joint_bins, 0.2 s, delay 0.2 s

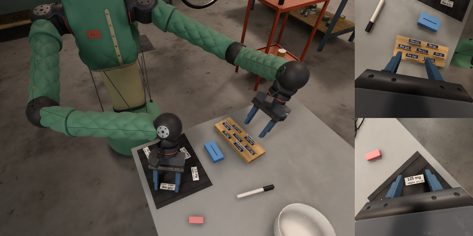R joints 77 4 -74 70 -140 95 81, 974 138 19, 49 -21 -85, -39 -92 0, 58. L joints 58 49 -31 80 -96 102 -53, 885 485 95, 12 -43 -89, -96 -27 0, 61. Torso joints 547. Camera 1269 131 691, -64 13 -75, 26 96 -5

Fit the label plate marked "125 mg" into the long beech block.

128 128 128 128 128 128 128 102 128 128 128 128 128 128 128 142 128
